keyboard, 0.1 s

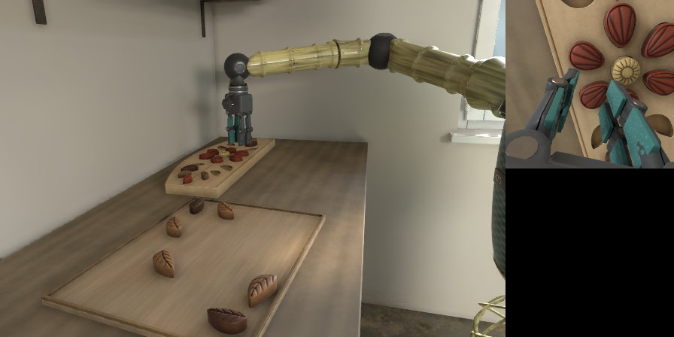R -50 271 1254, 0 100 0, -69 0 72, 37. Base. Camera 362, -1 29 96, 100 2 0

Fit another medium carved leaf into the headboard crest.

> a6 s30 q2
